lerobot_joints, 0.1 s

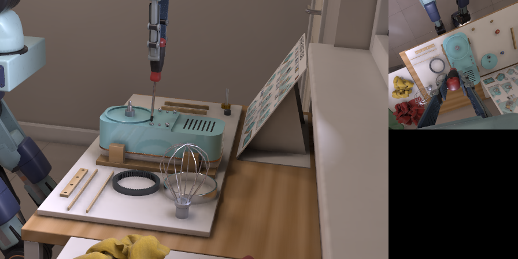R joints 1 17 -20 102 7 63 -14, 465 -136 1028, 0 1 -100, 15 99 1, 31. Torso joints 329. Base. Camera 685 -1514 1366, -8 93 -35, 99 11 6
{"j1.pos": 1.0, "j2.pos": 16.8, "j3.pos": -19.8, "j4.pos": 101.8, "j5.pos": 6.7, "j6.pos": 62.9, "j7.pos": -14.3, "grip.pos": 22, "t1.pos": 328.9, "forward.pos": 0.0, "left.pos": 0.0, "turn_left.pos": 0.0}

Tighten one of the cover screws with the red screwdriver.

{"j1.pos": 1.5, "j2.pos": 16.7, "j3.pos": -19.1, "j4.pos": 101.8, "j5.pos": 6.2, "j6.pos": 62.8, "j7.pos": -18.8, "grip.pos": 16, "t1.pos": 328.9, "forward.pos": 0.0, "left.pos": 0.0, "turn_left.pos": 0.0}
